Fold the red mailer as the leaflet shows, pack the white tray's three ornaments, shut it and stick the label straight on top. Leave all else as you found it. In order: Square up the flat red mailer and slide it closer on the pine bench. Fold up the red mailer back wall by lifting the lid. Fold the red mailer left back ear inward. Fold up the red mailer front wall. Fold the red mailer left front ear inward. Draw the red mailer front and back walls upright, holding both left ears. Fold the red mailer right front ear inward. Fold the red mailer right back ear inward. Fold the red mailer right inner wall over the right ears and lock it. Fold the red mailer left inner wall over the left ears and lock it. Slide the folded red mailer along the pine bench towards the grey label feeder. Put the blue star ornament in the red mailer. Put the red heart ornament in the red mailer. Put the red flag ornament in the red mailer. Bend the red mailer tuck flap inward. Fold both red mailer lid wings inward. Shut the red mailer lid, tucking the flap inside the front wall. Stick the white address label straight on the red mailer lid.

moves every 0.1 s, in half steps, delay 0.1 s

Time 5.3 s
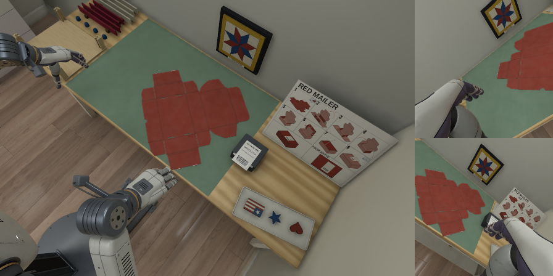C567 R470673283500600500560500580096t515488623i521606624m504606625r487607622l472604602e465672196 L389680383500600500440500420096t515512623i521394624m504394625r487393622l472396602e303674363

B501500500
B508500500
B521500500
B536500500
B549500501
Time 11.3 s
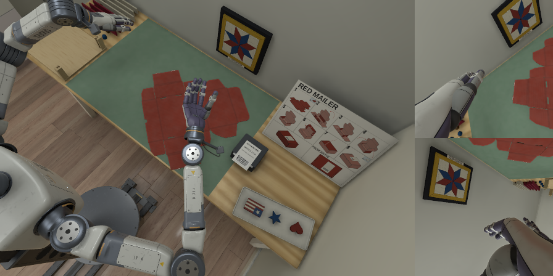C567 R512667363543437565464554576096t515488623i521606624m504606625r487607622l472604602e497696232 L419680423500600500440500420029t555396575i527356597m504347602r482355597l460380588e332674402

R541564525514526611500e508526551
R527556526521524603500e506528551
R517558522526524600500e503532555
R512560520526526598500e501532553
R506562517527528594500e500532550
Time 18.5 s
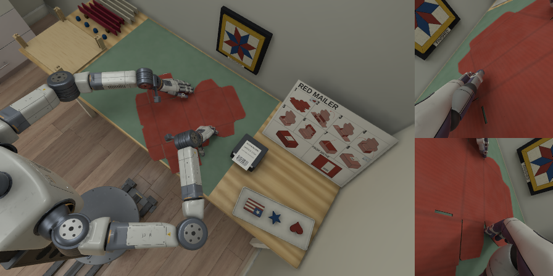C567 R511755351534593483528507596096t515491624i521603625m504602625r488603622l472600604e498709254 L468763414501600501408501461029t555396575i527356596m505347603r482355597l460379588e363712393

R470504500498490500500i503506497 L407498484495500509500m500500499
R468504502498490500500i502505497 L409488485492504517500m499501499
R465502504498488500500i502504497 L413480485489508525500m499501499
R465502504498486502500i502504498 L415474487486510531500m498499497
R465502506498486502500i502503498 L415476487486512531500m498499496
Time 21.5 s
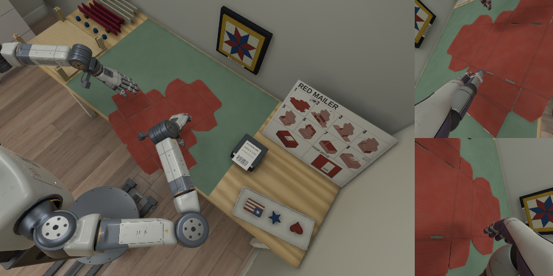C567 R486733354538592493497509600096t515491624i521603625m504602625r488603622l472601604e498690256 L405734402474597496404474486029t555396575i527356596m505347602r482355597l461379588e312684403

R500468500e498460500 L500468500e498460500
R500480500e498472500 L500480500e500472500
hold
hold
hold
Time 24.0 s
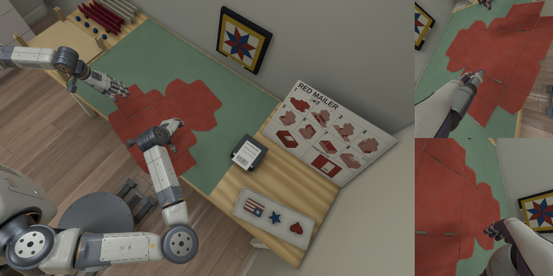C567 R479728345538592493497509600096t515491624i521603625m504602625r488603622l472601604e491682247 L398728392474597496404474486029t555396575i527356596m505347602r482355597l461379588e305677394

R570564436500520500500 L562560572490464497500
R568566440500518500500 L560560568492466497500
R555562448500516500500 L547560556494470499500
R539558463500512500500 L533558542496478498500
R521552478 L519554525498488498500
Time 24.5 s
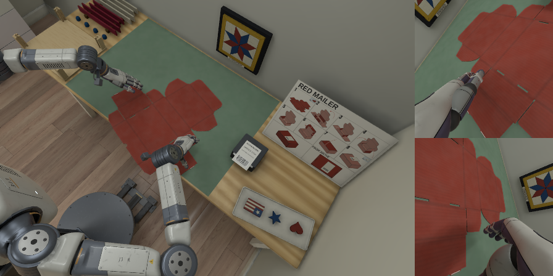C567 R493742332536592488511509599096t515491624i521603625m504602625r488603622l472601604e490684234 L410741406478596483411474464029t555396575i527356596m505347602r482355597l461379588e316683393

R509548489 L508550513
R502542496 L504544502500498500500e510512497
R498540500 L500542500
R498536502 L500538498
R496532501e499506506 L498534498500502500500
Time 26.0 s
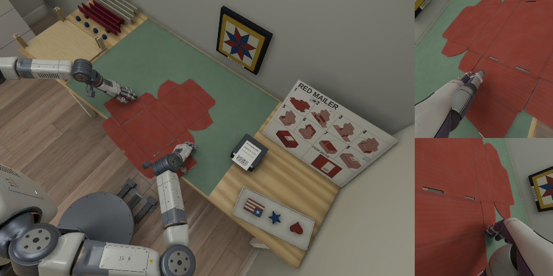C567 R491755331537592491508507599096t515491624i519603625m504602625r488603622l472601604e488689233 L398756401478597485407475473030t555396575i527356596m505345600r482355597l461379588e307689391

R484506502496494501500i505498501 L448502477498512502500m501506506
R484506502496494501500i505498501 L448502477498514502500m501506506
R483506504496494501500 L448504477500514502500m500505506
R483506504498494502500 L452504480500512504500e463486493
L468504486500508504500m500505506
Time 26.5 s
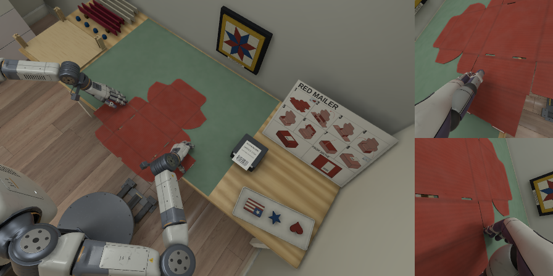C567 R488755332537592492504507600096t515491624i521602625m504602625r488603622l472601604e488689233 L387756396478597488405476483029t555396575i527356596m505346601r482355597l461379588e295688389

hold
L496504498
L498504500
hold
R494490499496496500500t500505500i501492500m500495500r500495500l500496502 L498488502
R494460499i500493500 L500458504498500502500
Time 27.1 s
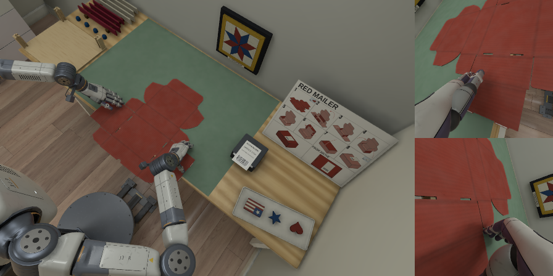C567 R487755332537592492503507600095t515491624i521602626m504602625r488603622l472601604e488689233 L384756395477597489404475485030t555396575i527356596m504346602r482355597l461379588e292686389

R470448496498486500500t500505500i499496500m500495500r500495500l500496502 L513450526501504492500
R432460494502470500500m500499500r500496500 L533470561503512474500m500499499
R393488489506452501500t500508501i500498500m500497500 L547508589507516461500m500496496
R374502490508444501500t500502500i500498500m500497500 L554532603508518453500m500496495
R372506490508440501500t500508501i500498500 L555544606510516453500
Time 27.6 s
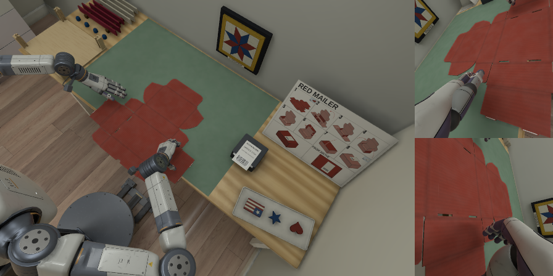C567 R473748331538592502481505598080t515500625i521595626m504596625r488595622l472596607e489687231 L390751406493599492401492492028t555396575i527356596m505349605r482355597l461379588e292686389

R372506488508440501500t500498500i500502500m500499500 L553550605510516453500m500499498
R375506486510442501500i500500499e500504504 L550554601510516455500
R381506487510446501500 L547556595509516457500
R391506488508450501500 L541552578506512465500
R407510488506458501500 L525536545505508478500
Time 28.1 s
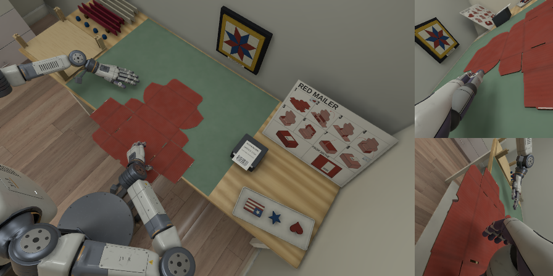C567 R443749329532591526439499579080t515500625i521594625m504595625r488595622l472596607e488688231 L404762430528596496404528506029t555396575i527356596m505347602r482355597l461379588e305702386

R425516487504468500500
R455528488502482500500
R479538491 L506502497502500498500
R495550495 L527516491500502496500
R500550496500500502500 L550528484501506494500
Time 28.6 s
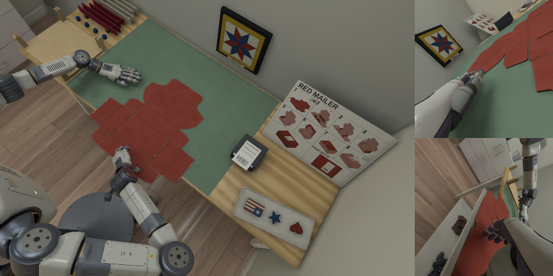C567 R430755327526590533425497566080t515499625i521594625m504595625r488595622l472596607e487693234 L407765433535594497407535509029t555396575i527356596m505347602r482355597l461379588e314707384

R502534498 L558528475499506494500e553512493
Ri500500501 L559518467
Rt500500499 L560510459499500494500
R500492502t500497499i500503500m500502500r500502500l500502499 L560506459501500494500
R503466504504500497500 L540504473501500494500
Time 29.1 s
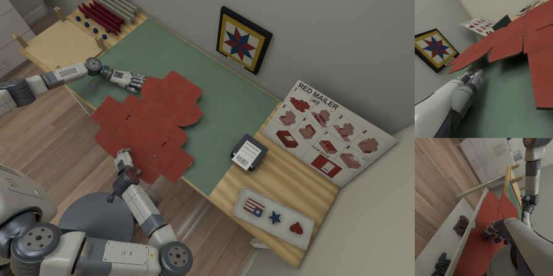C567 R430760327526591533425497566080t515499624i521594626m504595625r488595622l472596607e486696233 L420770426539592495409539511029t555396575i527356596m505347602r482355597l461379588e324710382

R509446511509500493500t500498500i500504500 L515502490500500498500
R513446522513500490500i500501500
R520464535520500484500t500504501i500498500m500499500r500498500l500499500
R532480554531500476500t500509501i500495500m500498500
R542494568538500468500t500502500i500499500m500499500 Lm499500500
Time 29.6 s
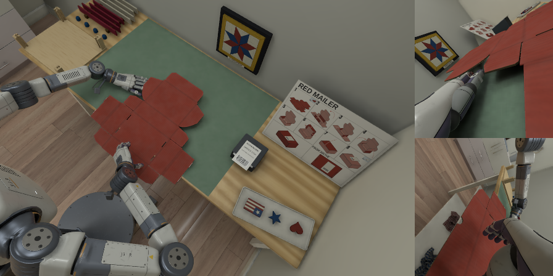C567 R434751332533584543425496566082t515498625i521596625m504596625r488596622l473595607e487694233 L424771424540591495409541511029t555396575i527356596m505347602r482355597l461379588e326712381

R547506578542500467500t500506500i500497500m500498500
R543514574540500469500t500497499i501500500m500499500
R530522552529498477500t500497500i500499500 L500500500
R517526528516500488500i500501500
R507532511507500495500 Lm500501501
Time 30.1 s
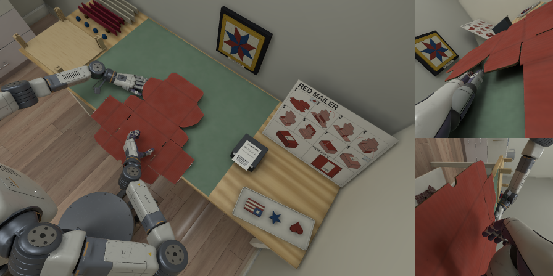C567 R443752348549560563423495564079t515500624i521594625m504594625r488595622l473592608e482705235 L424771424540591495409541511029t555396575i527356596m504347602r482355597l461379588e326712381

R503536504e488520500 Lm501499500
R502540502e488518500
R502540500500500500500e490516501
R504534500t504501500e492514499
Rt507502500i505502500 Li501499499
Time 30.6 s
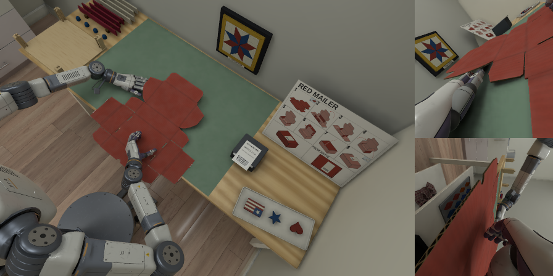C567 R443757349550556566423493564081t508498624i516593625m504594625r488595622l473592608e479710234 L423770423540591495409541511029t555396575i526357597m505346602r482355597l461379588e326712380

Rt510502501 L504502502
Rt511503501i507502501
Rt513503501i508502501
R506526503t514504501i509502501 L523502493507500489500
Rt515504501 L549500482516498472500
Rt516504501i509502500 L558494469523496463500i501499498
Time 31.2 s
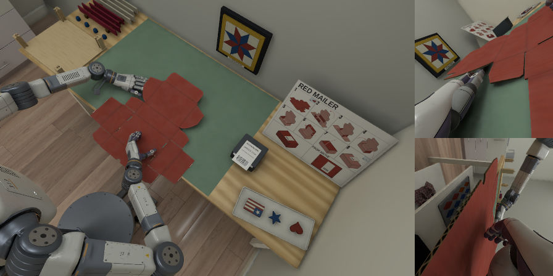C567 R444757349550556566423493564081t509498623i517593625m504594625r488595622l473592608e479710234 L425770423544590498411544512029t555396575i526357598m505346602r482355597l461379587e326713380

Rt517505501i510503500 L546486467523492465500
L527466463519494474500
Rt518506501 L512446453514502484500t502500499i502498498e444510495
Rt518506501i510503500 L499430439511516495500i502499499
Rt519507502 L489426430508528503500t505501498
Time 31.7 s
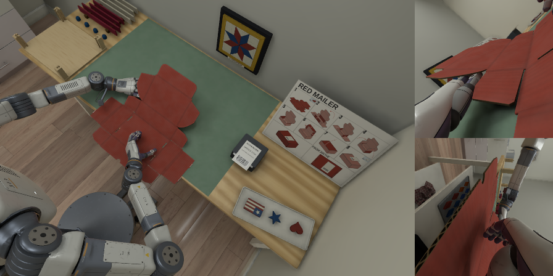C567 R444757349550555567423493564081t511497623i518593625m504594625r488595622l473592608e479710234 L433761416563577510423561517028t550395576i527356596m505346602r482355597l461379587e321722373

Rt520507501i510503499 L482434437499536512500t504500498m500500499
Rt520508501i511503499 L473444454490540519500t505501498i499500500
Rt520507501i511503500 L468460466485544526500t507502498i499500500m499500500
Rt521508500 L466468468482544530500
Ri511503500 L464476467484544532500t507502499m500500501
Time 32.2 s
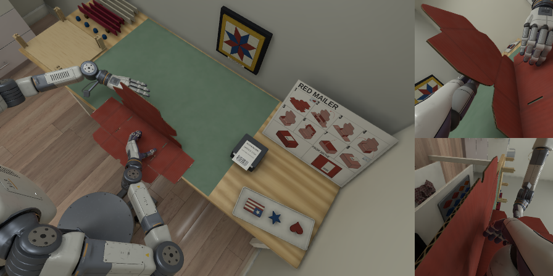C567 R444756349551555566424494564081t513498624i520594625m504594625r488595622l473592608e479710234 L427747402552584488424553539029t554395574i527356596m504346601r482355597l461379587e313711382

Rt521508500i511503500 L462480469488540535500t504501499e525448529
L464492469487536539500t504501500
Rt521509500 L467502470485532542500
Rt521509500 L473520470482526546500
Rt522509500 L479530473482520548500
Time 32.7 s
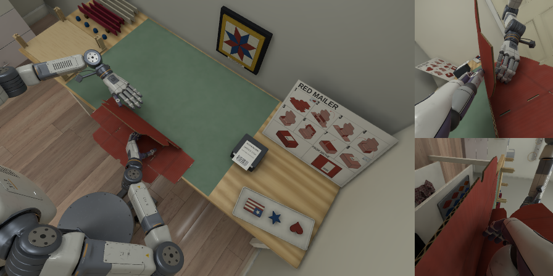C567 R444756349551555566423493564081t513498624i521594625m504594625r488595622l473593608e479710234 L416745392518592466425535556030t557396573i527356596m505346602r482355597l461378587e320700387

L478544479484516548500l499498497
L475556487484512548500t502501501
L482546518497502528500t501501502
Rt522510500 L491524555510492497500
Rt523510500 L492504578523486475500
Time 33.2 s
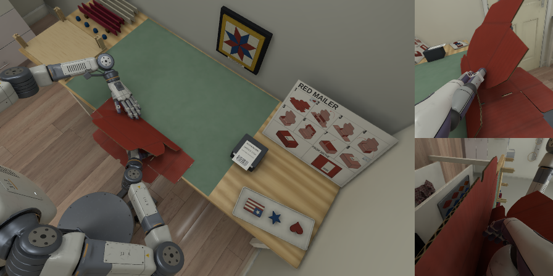C567 R444756349551555566423493564081t514499624i521595625m504594625r488595622l473593608e479710234 L410753390486589457421516560031t560397574i527355595m505346602r482355597l460379587e333699387

Ri510502500 L488502579524482469500t497500501i500501501e438494510
L479512570526480471500t498500501
L473526567524476473500t499500501
L464542562523474475500t499499500
Rt523511500 L454556561523470477500i501501502
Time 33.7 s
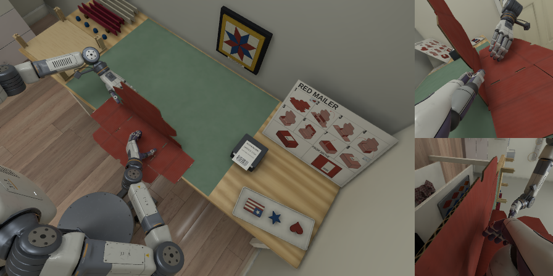C567 R444756349551555567423494564081t514499624i521594626m504594625r488595622l473593608e479710234 L406756407513596476417524550031t557397575i526356596m505346602r482355597l460379587e320699388

L462548546520476482500
L481530526
L499510508t501500500i501500500
Ri509502499
hold
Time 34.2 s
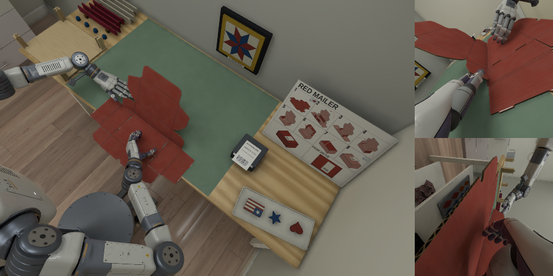C567 R444756349551555567423494564081t514499624i521594626m504594625r488595622l473593608e479710234 L401762414525596489414527542030t557396575i526357598m505346602r482355597l460379587e308703385

R500536500 Lt497499500i501499499
Rt522512500
L505506507i501499499
Lt501500500i501499498
L505506507t501500500
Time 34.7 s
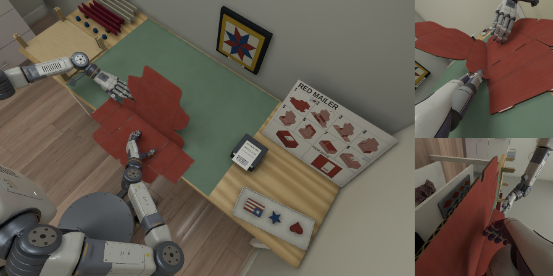C567 R444756349551555566424494564081t514499624i521595625m504594625r488595622l473594607e479710234 L401763414525596488414527542029t554396575i527356596m505346602r482355597l460378587e308704385

hold
Rt521512500 Lt501500500i500501500
Ri509501501
Rt521513500 L500504502i500501501
R502534502484500512500 L482496482500496500500t497499500i500499499
R503532504471500521500 L461488459500494502500e420482494
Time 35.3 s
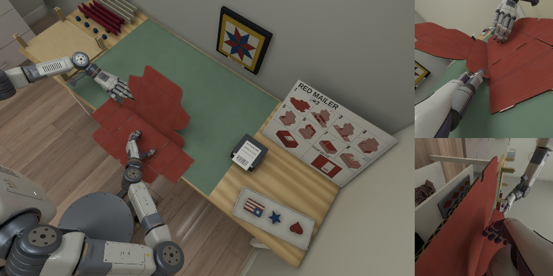C567 R444756349551555566423494564081t514499624i521595626m504594625r488595622l473594607e479710234 L401763414525596488414527542030t557397574i527357597m505346602r482355597l460378587e308704385

R503530506462500528500 L452480446501496504500t500500499i501499500
R503532506460502529500i508501500 L464474447505500507500t501500500
R503532506460502531500t520513501 L489468446513502512500i501501501
R503534506460502529500 L507466446522502515500i502500500
R503534504462502530500t520514500 L522470450529502514500
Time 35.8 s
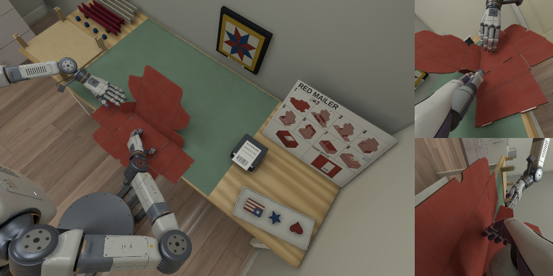C567 R445756350540575553424495565081t514498624i521594626m504594625r488595622l473594607e486697243 L393757402520598493411521541029t556396574i526357597m505346602r482355597l460378587e292698385

R503536504462502530500t514509501i505503500 L532480456533498510500i502499499
R503536504460502529500t504507501i501500500m500499500 L543490463538494503500m500503503
R504536502460502529500t502511501i499497500m500497500 L551498466543490495500i499500500
R505536505460502527500t502512501i500497500 L558508473545488492500i499500500m501502501
R509534505463504526500e495466554 L563518482543488491500m501499498
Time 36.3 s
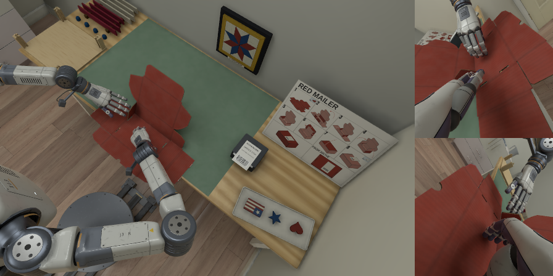C567 R445756351522593530425496566081t512497624i519592626m504593625r488595622l473594607e490681256 L399752392514596522409504541028t556396574i528356597m504349605r482355597l460378587e292692387

R509534507463502526500t505511501e492488545 L561530496539488491500m501497496
R509534505465502526500t505509501i502498500m500501500e489512537 L552534506533492490500m501496495
R506534503473500519500t504507501i501499500 L512510498512494498500m500496495
Rt504506501i501500500m500502500 L468474484489496505500
L434454480470494510500m500498497
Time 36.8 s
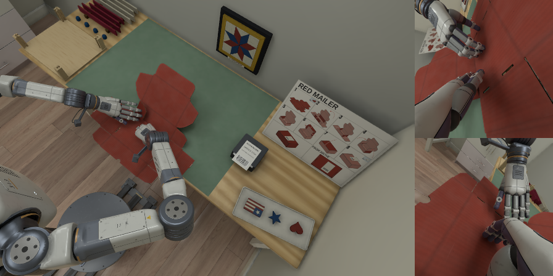C567 R445756352503600506427498568080t512497624i521592625m504592625r488595622l473594607e489676265 L411756390518585549406500534029t556396574i527356597m505347601r482355597l460378586e300702385

Rt503505501 L419458484462494513500m500499500
Ri500501500 L416470492460492513500m500501502l500499498
L416480492460488511500m500502503
Rt503504501 L409492483459482507500
L401500470460474501500
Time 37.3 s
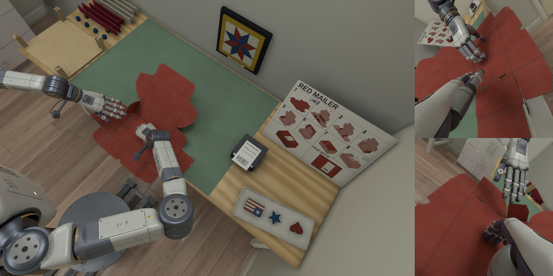C567 R445756352502600505427498568081t512496624i521592625m504592625r488595622l473594607e489676265 L392747385508596525404501529030t555396574i527356597m505346601r482355597l460379587e285690385

L397512457465464494500
L405518452471458488500
L436516464479468491500
hold
L500504500
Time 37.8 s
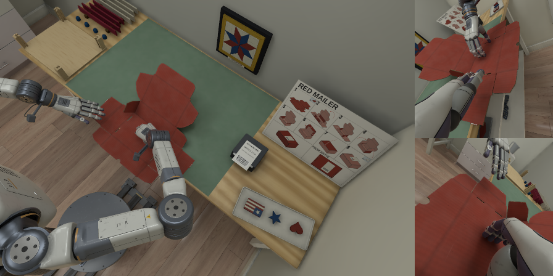C567 R445756352502600505427498568081t512496624i521592625m504592625r488595622l473594607e489677265 L370749374510599501401510501029t555396574i527356597m505346602r482355597l461379588e263681374

hold
hold
L501502504500500500500t502501501i500501502l500499499
Lt516514508i498508509m500506506r500502502
Lt523541525i496519517m500517514r502510510l501501501
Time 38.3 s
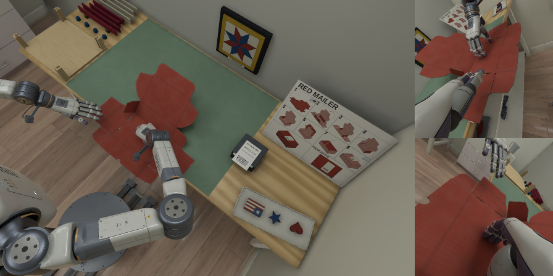C567 R445756352502600505427498568081t512496624i521592625m504592625r488595622l473594607e489676265 L369749374510599500401510500029t556396574i527356597m505346602r482355597l461379588e262680374

Lt507570542i495527522m499532520r503517514l505507507
Lt468589543i496526517m499533516r504530519l509514513
Lt444579528i498518511m500526509r504528515l509511510
Lt451551509i499508504m500517504l507511509
Lt474523499i500507503m500510502r501510504l503505503
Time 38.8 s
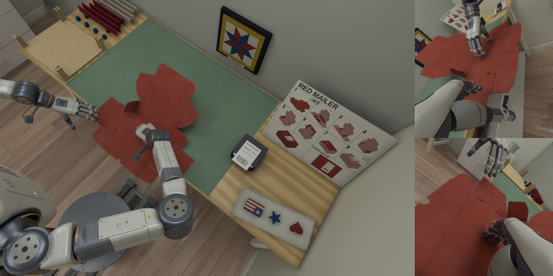C567 R445756352502600505427498568081t512496624i521592625m504592625r488595622l473594607e489676265 L369749374511599500401511500085t546486625i522388621m504384623r486384618l469390598e262680373

Lt492511497r500504501l501503503
L513504490500496496500t493490500i500511502m500513501r500512501l501508505
L533504458502488484500t494487500i500512501m500513500r500512500l501509505
L552504426503482474500t495486500i500510500m500512500r500512500e504564482
L563502413504480468500t498489500i500505499m500511500r500511500l501507503e508596471
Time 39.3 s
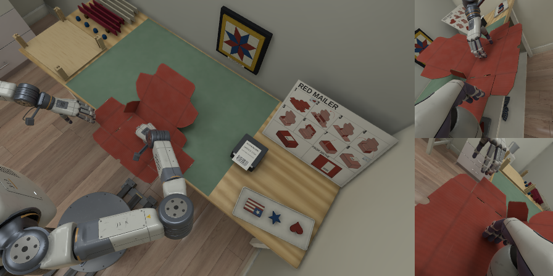C567 R445756352502600505427498568081t512496624i521592625m504591625r488595622l473594607e489676265 L371749371514599501401514497083t517501625i521403627m504402626r488401622l471401605e262682373

L565502415504478466500t500489500i500507499m500512500r500512500l501508503e511616457
L569502416505478462500t500494500i500510500m500512500r500512500l501512503
L571502414505476458500t500496500i500510500m500505500r500505500
L570504424507480457500t500497500i500504500m500505500r500505500
L562506439509484459500i500504500l500503500
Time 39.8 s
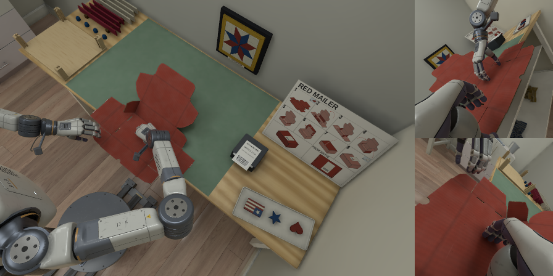C567 R445756352502600505427498568081t512496624i521592625m504591625r488595622l473594607e489676265 L387749350541591509411542482056t515488624i521417626m504418625r488417622l473415610e266709362

L547522462510488465500t500496500
L533540478507492475500t500499500
L523552491506496483500e505544410
L522548499505500489500t500501500
L532534516503500492500
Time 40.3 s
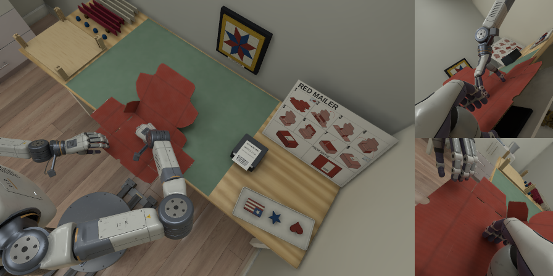C567 R445756352502600505427498568081t512496624i521592625m504591625r488595622l473594607e489676265 L398753340561577519427564477049t515485625i521420626m504421625r488420622l473418610e269730334

L542514533
L540486537
L525464525500500502500
L516448516497500506500
L518442520497500512500
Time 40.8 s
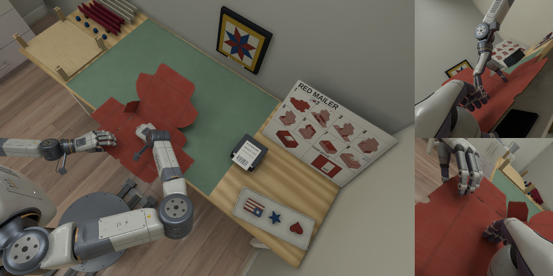C567 R445756352502600505427498568081t512496624i521592625m504591625r488595622l473594607e489676265 L405754345564574520429567478052t516488625i521421626m504421625r488420622l473419610e275734336

L526442531492498515500t499495500
L535444543488498517500t498493500
L540456553484496516500t498492500
L545470560482494516500t497491500
L548488566478492513500t497490499e561478564
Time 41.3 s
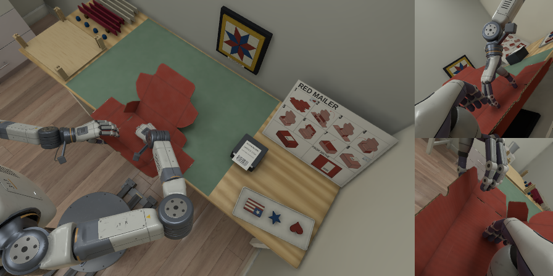C567 R445756352502600505427498568081t512496624i521592625m504592625r488595622l473594607e489676265 L410742351556582515423558472055t517491625i521421626m504421625r488420622l473418610e284729355

L551502573472490511500t497489499e558480554
L547522572471490508500t497489499e545482542
L541530562471492506500t497489499e535486529
L507514521485500508500e508486519
L470488478501508508500t497489499e479484509
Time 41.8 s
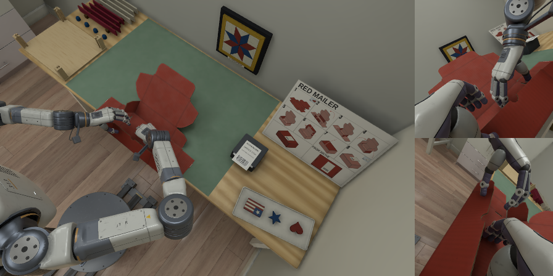C567 R445756352502600505427498568081t512496624i521592625m504592625r488595622l473594607e489676265 L420743364548588501421543456052t516488624i521421626m504421625r488420622l473418610e296725367

L445480455511512507500e455480504
L441490458511514505500
L436508478507514505500t498499500
L430522495503514504500t499502500
L422536512504514502500t500504501
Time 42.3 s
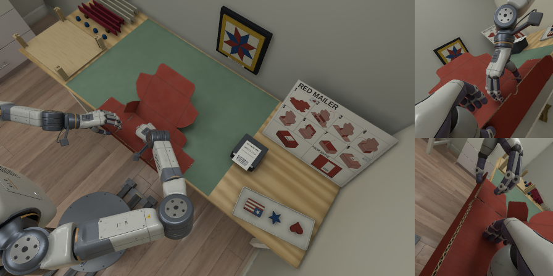C567 R445756352502600505427498568081t512496624i521592625m504592625r488595622l473594607e489676265 L409741357544590501416541464042t513478624i521421626m504421625r488420622l473418610e287720368

L419546522504514500500t501506501
L443538521502510500500t502506501
L472522513t502504500
hold
L503504504
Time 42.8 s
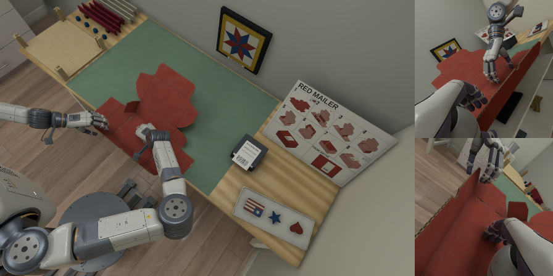C567 R445756352502600505427498568081t512496624i521592625m504591625r488595622l473594607e489677265 L394748360543590499413541473049t514485625i521421626m504421625r488420622l473418610e270708367

hold
L510496515498500504500
L521484539497502512500
L533474559494502515500t500497500i500502500m500501500r500505500l500505499
L541476562494504519500t501487498i500507499m500504499
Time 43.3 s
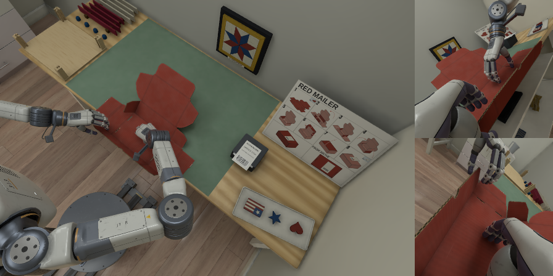C567 R445756352502600505427498568081t512496624i521592625m504592625r488595622l473594607e489677265 L395747362541591498412539473049t515485624i521421626m504421625r488420622l473418610e272707369

L546482548494506519500t500496500i500502500m500501500r500506500l500505500
L552486533494506519500t500485498i500507499m500504499r500503500
L561488516496504520500t501478495i500510498m500505499
L569494497501498520500t501480495i500509498e599512530
L571500483505494521500t499508501i500497501m500500501r500499500l500499500e604524521
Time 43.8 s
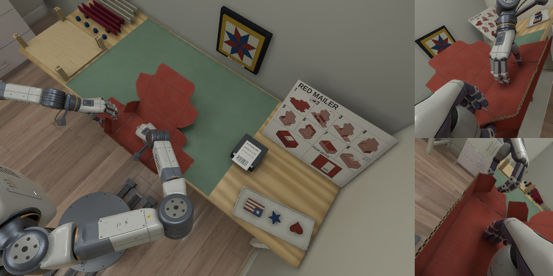C567 R445756352502600505427498568081t512496624i521592625m504592625r488595622l473594607e489676265 L405743371526596492406523475031t516473623i521429625m504425625r488426622l473424610e287703381

L564506472504488519500t499519503e598530508
L551514462502484514500t499523504m500498501
L542522453501480510500t500515501r500499500
L531534445499482508500t501509501
L517540442500484504500t501504500
